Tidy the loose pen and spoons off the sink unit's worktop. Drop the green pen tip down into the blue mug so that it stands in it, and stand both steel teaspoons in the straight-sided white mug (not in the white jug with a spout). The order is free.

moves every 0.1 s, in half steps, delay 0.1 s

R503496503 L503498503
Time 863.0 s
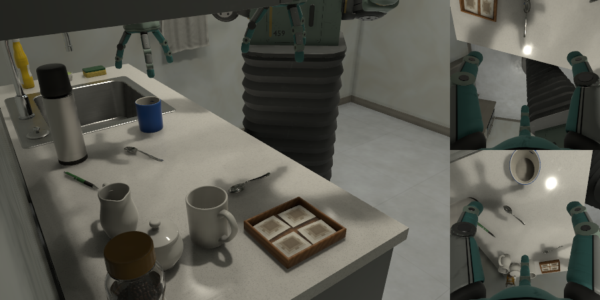C527 R442566503500600500598500479142t500418647i571541647m429541647e420489568 L528548461500600500402500521142t500582647i571459647m429459647e598500466

R503502503 L503502503
R503514503e500518494 L503516503e496520499
R503534503e501536493 L503536503e496538499
R503556503e500554492 L503556503e497558497
R503568503e500564492 L504568501e497568497
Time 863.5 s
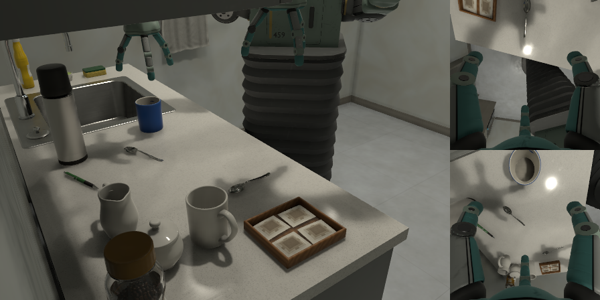C527 R443570504500600500598500479142t500418647i571541647m429541647e420493568 L528552461500600500402500521142t500582647i571459647m429459647e598504466

R501566501e500564492 L504566501e499568499
R501562501e500564494 L503564503e499566499
R503556503e501562496 L503558503e497562500
R503550503e501560496 L503552503e496558502
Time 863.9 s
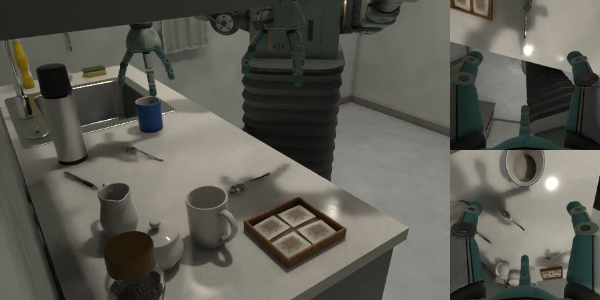C527 R442580504500600500598500479142t500418647i571541647m429541647e420500568 L528561461500600500402500521142t500582647i571459647m429459647e598511465

R503540503e504552498 L503540503e496550504
Re504534498
hold
hold
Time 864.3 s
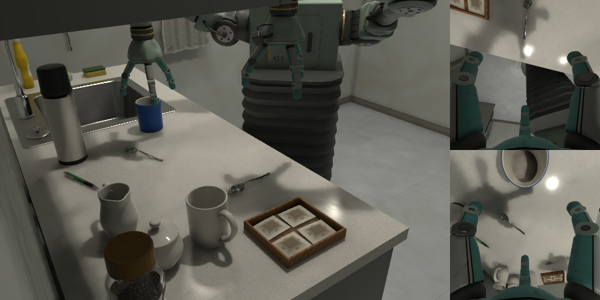C527 R442586504500600500598500479142t500418647i571541647m429541647e420509568 L528568461500600500402500521142t500582647i571459647m429459647e598519466

hold
hold
hold
hold
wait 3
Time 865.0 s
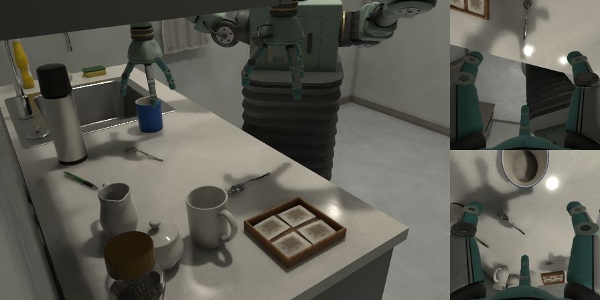C527 R442586504500600500598500479142t500418647i571541647m429541647e420509568 L528568461500600500402500521142t500582647i571459647m429459647e598520466

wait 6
R502498504
R497496506497500500500
R493496510
R488494516496500499500
R484494521494500497500e493510531
R480494525494500495500e492514541
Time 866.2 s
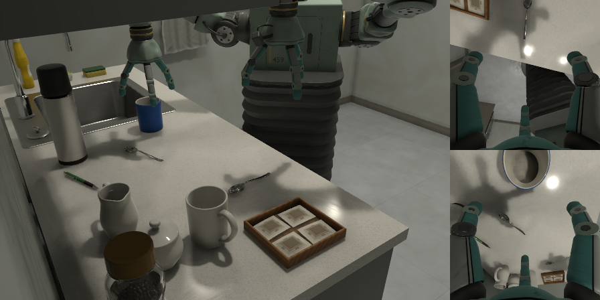C527 R441586504500600499598499479142t500418647i571541647m429541647e419510570 L528568461500600500402500521142t500582647i571459647m429459647e598520466

R479494526491500495500e492518547
R479496529491500492500e490526553
R480500531490498491500e487534556
R483504530488496489500e487540556
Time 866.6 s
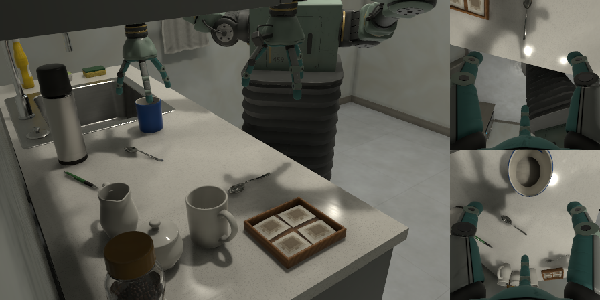C527 R438586508503600495598496479142t500418647i571541647m429541647e418513578 L528568461500600500402500521142t500582647i571459647m429459647e598520466

R487508529487494488500
R493512526487492488500
R501516523485488487500
R508518518485486487500e482568540
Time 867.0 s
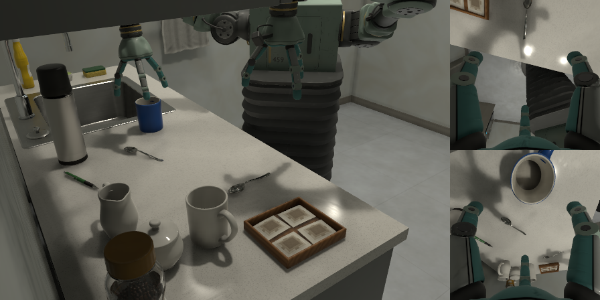C527 R436587512511599488598487483142t500418647i571541647m429541647e416522589 L528568461500600500402500521142t500582647i571459647m429459647e598520466

R513522512484482485500e482574535
R522522506484480485500e481580523
R528522499482476484500e482580514
R535522491482472484500e482582502
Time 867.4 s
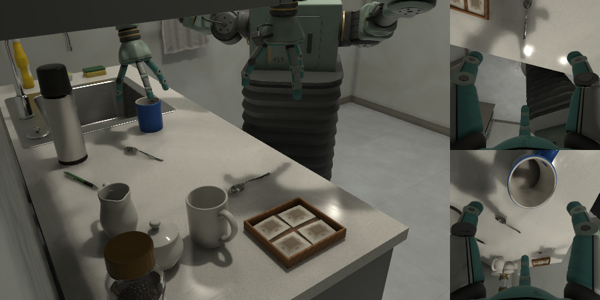C527 R437590514520596481597479493142t500418647i571541647m429541647e413533595 L528568461500600500402500521142t500582647i571459647m429459647e598520466

R540520485482470487500e481582494
R547518481481468488500e484576482
R551514476481466491500e485570472
R553508475483466492500e486562465
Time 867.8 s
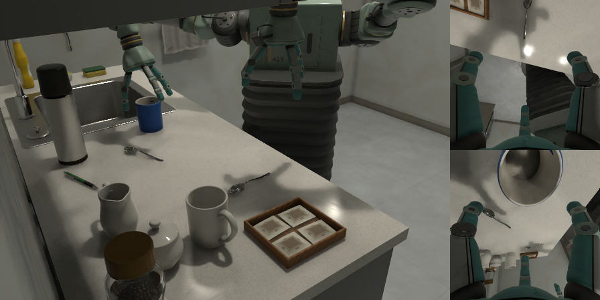C527 R443594511530592476595471510142t500418647i571541647m429541647e411544594 L528568461500600500402500521142t500582647i571459647m429459647e598520466

R553504472484466494500e484556461
R551502474484466496500e488548457
R548500474484468496500
R547498475486470498500
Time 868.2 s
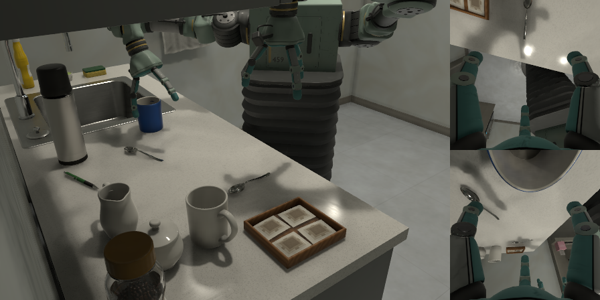C527 R451595507538589474591470529142t500418647i571541647m429541647e409551588 L528568461500600500402500521142t500582647i571459647m429459647e598520466

R544494478487472499500
R539492481489474501500e494522459
R535492483490478502500e496514463 Le494500500
R529492486492482503500e497508468
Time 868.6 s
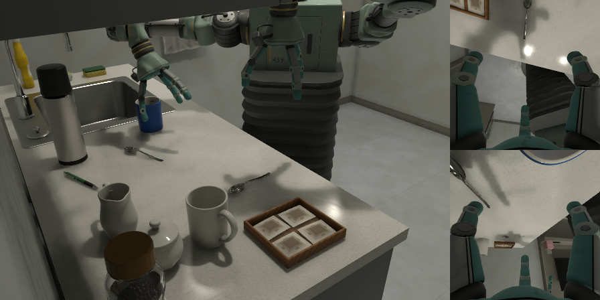C527 R457595503542587474585472544142t500418647i571541647m429541647e408555583 L528568461500600500402500521142t500582647i571459647m429459647e598520466

R524494489493484502500
R520494493
R513496498497492500500
hold
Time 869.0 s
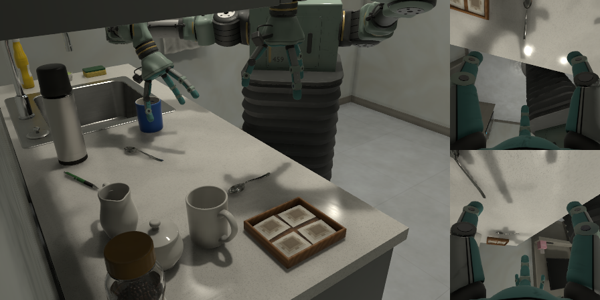C527 R460594501543587475582474551142t500418647i571541647m429541647e408555580 L528568461500600500402500521142t500582647i571459647m429459647e598520466

hold
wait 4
R503494503
hold
hold
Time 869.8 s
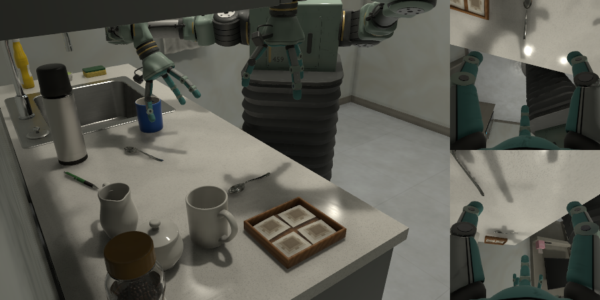C527 R461594501544586475581475553142t500418647i571541647m429541647e408555580 L528568461500600500402500521142t500582647i571459647m429459647e598520466

hold
R504496501
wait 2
R500498497t500507500i494497500m506497500
R494500492t500512500i490494500m510494500
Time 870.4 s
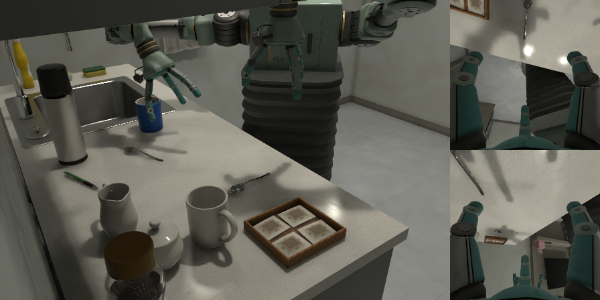C527 R461594501544586475581475553142t500418647i571541647m429541647e408555580 L528568461500600500402500521142t500582647i571459647m429459647e598520466

R488504486t500511500i490494500m510494500
R484506482t500509499i491495499m509495499
R481510480t500506500i491495500m509495500
R479510475t500505500i490495500m510495500
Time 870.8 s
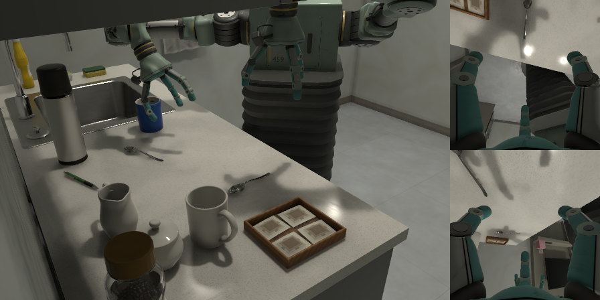C527 R459595499544586475581474553115t500433647i556533647m444533647e408556578 L528568461500600500402500521142t500582647i571459647m429459647e598520466

R479512475t500505500i490494500m510494500
R478512474t500507500i490494500m510494500
R479514475t500508500i490494500m510494500
R479514475t500508500i490494499m510494499
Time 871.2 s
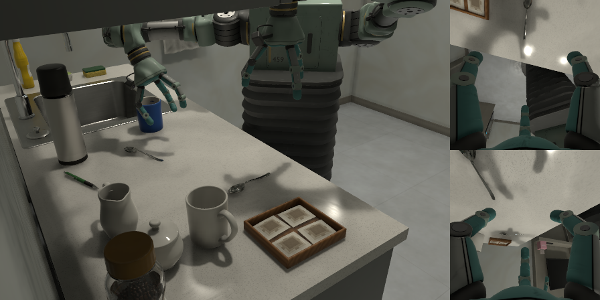C527 R455597495544586475581474553092t500441647i545526647m455526647e408557575 L528568461500600500402500521142t500582647i571459647m429459647e598520466

R479514475t500508500i490494495m510494495
R479514475t500508500i490494491m510494491
R479516475t500509500i489493487m511493487
R479516475t500511495i490494490m510494490
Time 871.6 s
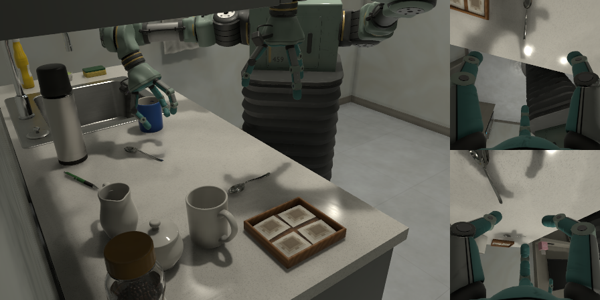C527 R452599491544586475581474553068t500450647i533519640m467519640e408558574 L528568461500600500402500521142t500582647i571459647m429459647e598520466

R479516475t500512492i491495495m509495495
R479516475t500512488i491495498m509495498e499504480
R481516477t500513490i495497499m505497499
R481516477499500501500t500510494i495497500m505497500
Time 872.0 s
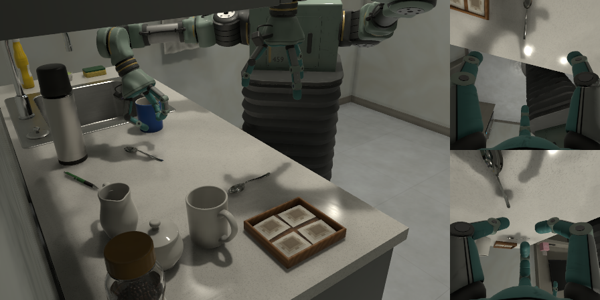C527 R448602487544586475581474553038t500467635i521512633m479512633e408560570 L528568461500600500402500521142t500582647i571459647m429459647e598520466

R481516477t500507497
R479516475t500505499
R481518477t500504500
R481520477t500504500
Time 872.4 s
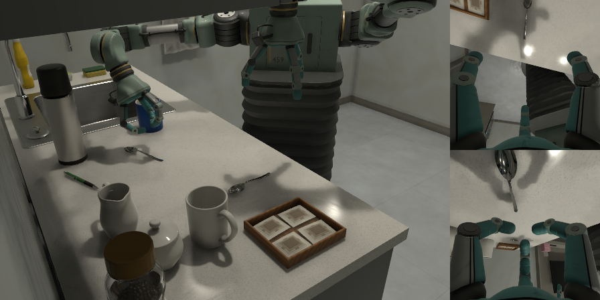C527 R445605483543586475581475553029t500475632i518510633m482510633e408560568 L528568461500600500402500521142t500582647i571459647m429459647e598520466

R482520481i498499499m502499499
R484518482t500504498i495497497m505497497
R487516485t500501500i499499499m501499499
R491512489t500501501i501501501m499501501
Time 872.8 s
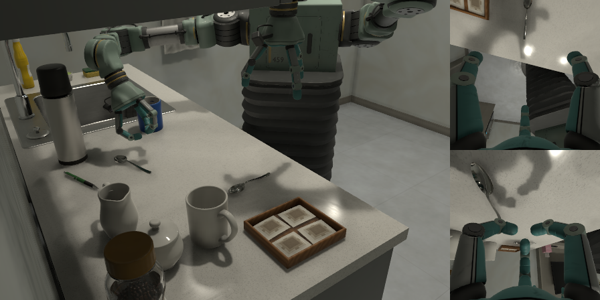C527 R442608480543586475581475553022t500479632i515509631m485509631e408562566 L528568461500600500402500521142t500582647i571459647m429459647e598520466

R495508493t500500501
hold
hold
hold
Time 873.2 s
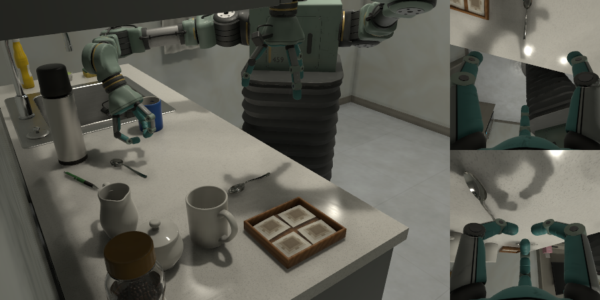C527 R441610479543586475581475553024t500479633i517510633m483510633e408563564 L528568461500600500402500521142t500582647i571459647m429459647e598520466

hold
R502474483501506501500
R500454459501512501500
R496450415499520501500
R496468383499524501500
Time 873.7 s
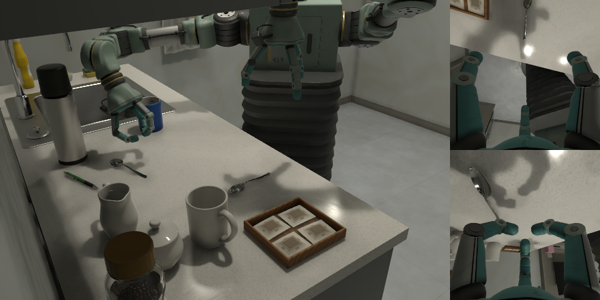C527 R440607476542587474583475550024t500479633i517510633m483510633e408562562 L528568461500600500402500521142t500582647i571459647m429459647e598520466

R496506380499522501500
R498536401500516500500
R499538439500510500500
R500526470 L502498504
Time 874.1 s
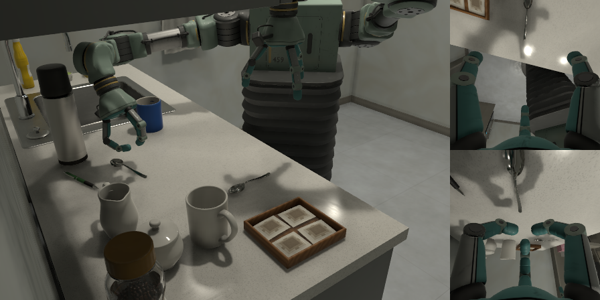C527 R439609457539587469588475541024t500479633i517510633m483510633e412565546 L528568461500600500402500521142t500582647i571459647m429459647e598520466

hold
hold
hold
hold
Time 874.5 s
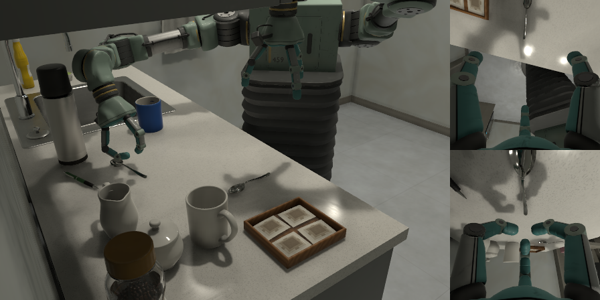C527 R439610456539587469588475540024t500479633i517510633m483510633e413566545 L528568461500600500402500521142t500582647i571459647m429459647e598520466

R507516498500498500500
R510536495500496500500
R511554494
R511560494500496500500
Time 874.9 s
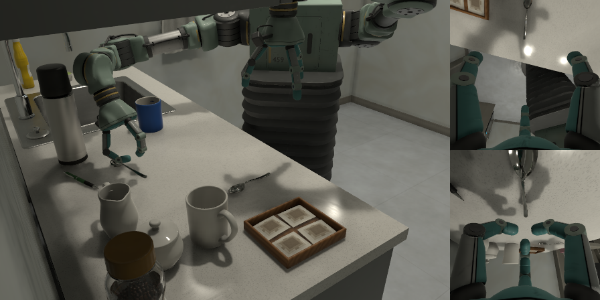C527 R440614455539587469588475541024t500479633i517510633m483510633e413568544 L528568461500600500402500521142t500582647i571459647m429459647e598520466

R510556495500496500500
R507548498
R506536500
R504524501
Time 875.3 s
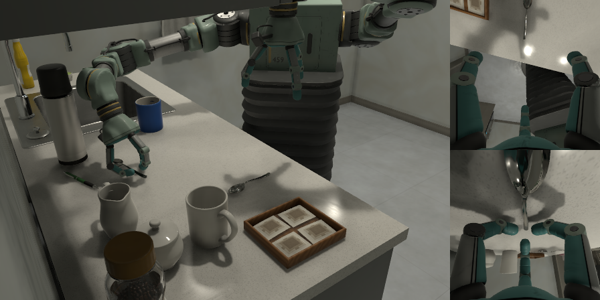C527 R441622455540587470587475543024t500479633i517510633m483510633e414571543 L528568461500600500402500521142t500582647i571459647m429459647e598520466

hold
R503506503i501500500
hold
hold
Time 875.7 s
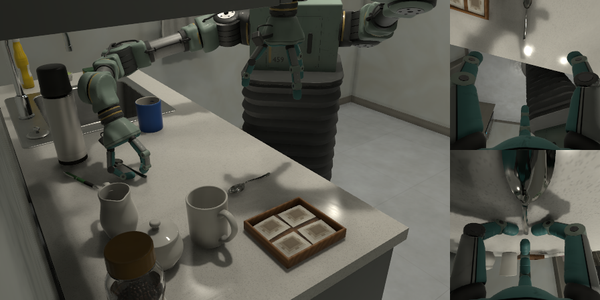C527 R441623454540587470587475543024t500480632i517511632m483510633e414572543 L528568461500600500402500521142t500582647i571459647m429459647e598520466

R503504503t500504501i498498501m504498500
R502502504i497497501m504497500
Rt500504501m505497500
R500504506t500504500i496497500m505497499
Rt500504500i496497500m505497499
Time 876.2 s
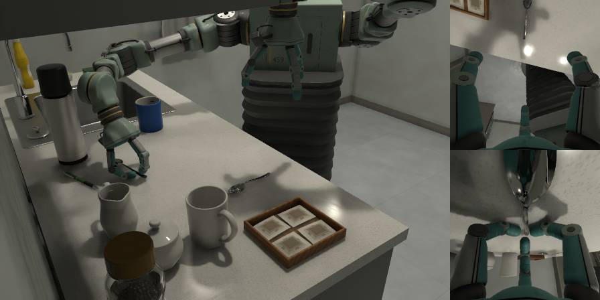C527 R440623454539587470587475543014t500485632i513508632m488507633e414572543 L528568461500600500402500521142t500582647i571459647m429459647e598520466

R500504506t500504500i496497500m505497500
R500504506t500504500i496497500m504498500
R500504506t500504500i496497500m504498500
R500504506t500499500i501499500m504497500
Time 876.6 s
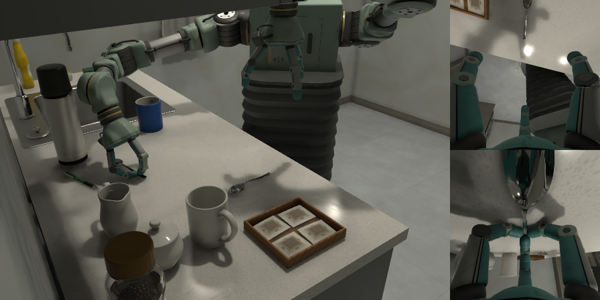C527 R440624455540587470587475543004t500489632i509507633m493504633e414572544 L528568461500600500402500521142t500582647i571459647m429459647e598520466

R500504506t500500499i499497498m501499499
R500502506t500503498i496496496m503498497
R500500506t500505497i493494495m506497494
R500492506t500506497i493494495
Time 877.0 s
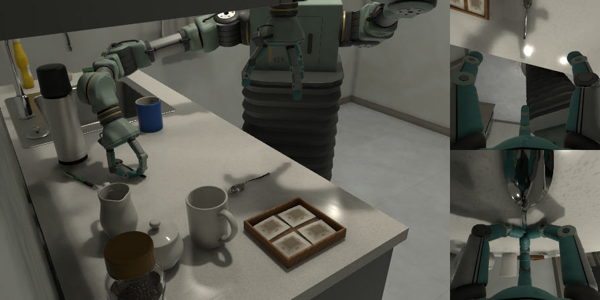C527 R440624455540587470587475543002t500489632i508507632m495502631e414572544 L528568461500600500402500521142t500582647i571459647m429459647e598520466

R500482506
R502466504
R503450503t500505497i495494496m504498497
R504434501t500504497i497495497m503499498
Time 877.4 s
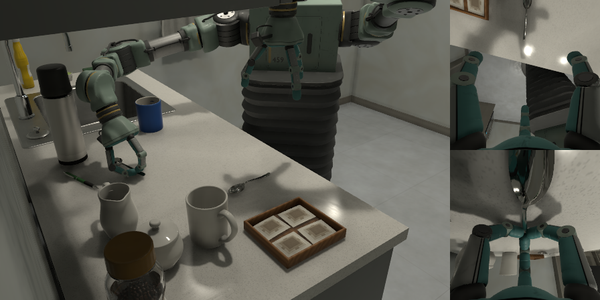C527 R439622455540587470587475543001t500489632i507506632m495502630e414571544 L528568461500600500402500521142t500582647i571459647m429459647e598520466

R504426501
R503440503
hold
hold
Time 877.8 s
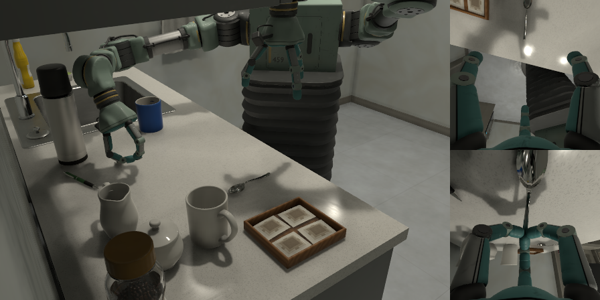C527 R440612455540587470587475543001t500489632i508506632m495502630e413568544 L528568461500600500402500521142t500582647i571459647m429459647e598520466

Rt500503498i497496498m502499499
hold
hold
R520482481
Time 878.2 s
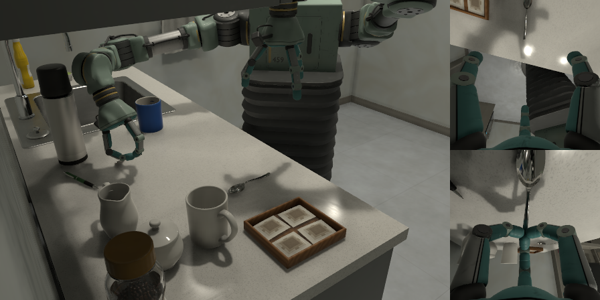C527 R440611455540587470587475543001t500489632i508506632m495502630e413567544 L528568461500600500402500521142t500582647i571459647m429459647e598520466

R538466459
R562444429
R577428410497500500500
R589416400493502493500
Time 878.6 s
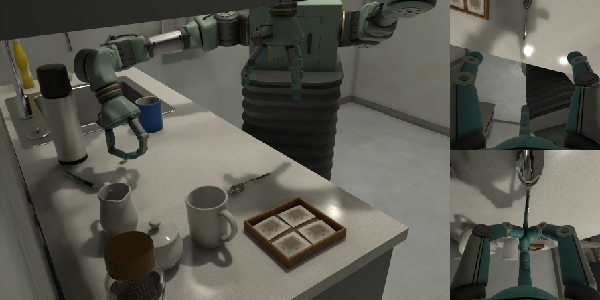C527 R446605447540586470587475543001t500489632i508506632m495502630e416565535 L528568461500600500402500521142t500582647i571459647m429459647e598520466

R593412395484502485500
R594412394478502480500
R594412394473502476500
R594414394472502474500
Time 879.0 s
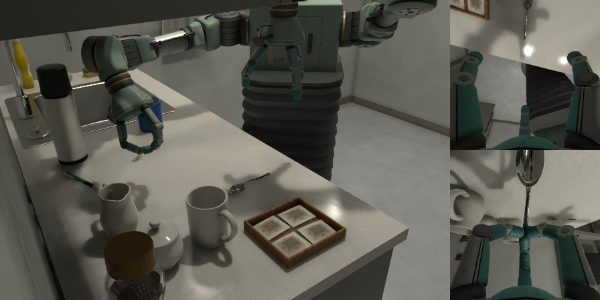C527 R458594433546581464585472544001t500489632i508506632m495502630e422563524 L528568461500600500402500521142t500582647i571459647m429459647e598520466

R596414392473502473500
R597418391473502473500
R597420388473502473500
R600426388472502472500
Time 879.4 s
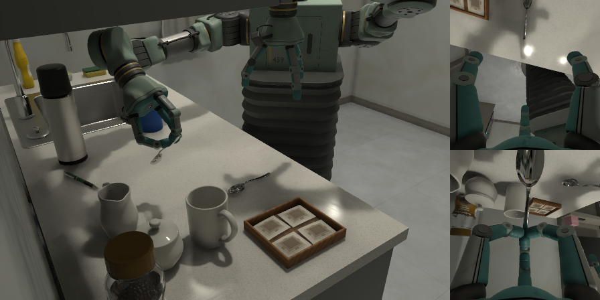C527 R474580414557567452581466548001t500489632i508506633m495502630e434563509 L528568461500600500402500521142t500582647i571459647m429459647e598520466

R600430388470504473500
R598442389472504474500
R593454395475504477500
R579476410481502480500
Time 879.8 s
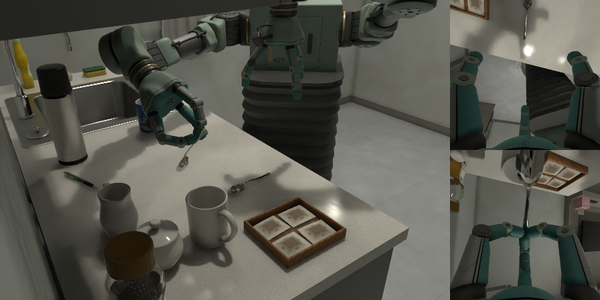C527 R488571396564551443576462552001t500489632i508506633m495502630e447562497 L528568461500600500402500521142t500582647i571459647m429459647e598520466

R565494429484502482500
R543504456
hold
hold
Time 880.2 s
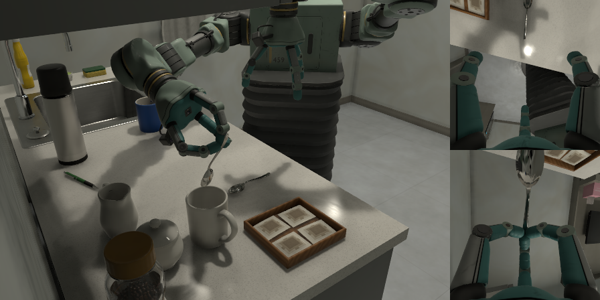C527 R496570387567543440574460555001t500489632i508506633m495502631e457562492 L528568461500600500402500521142t500582647i571459647m429459647e597520466

hold
hold
hold
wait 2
R503496506
